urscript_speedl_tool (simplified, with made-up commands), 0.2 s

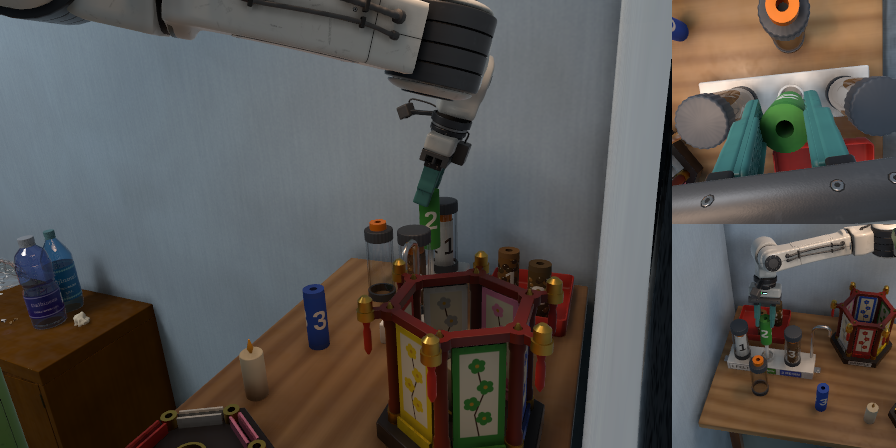R 143 264 901, -31 94 14, 40 0 92, 34. Base. Camera 490, -3 32 95, 100 9 0

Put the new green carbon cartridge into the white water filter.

speedl(in_tool([-0.051, 0.002, 0.139, 0.00, 0.00, 0.00]), a=5)
rq_move(255)
set_base([0.000, 0.000, 0.00])
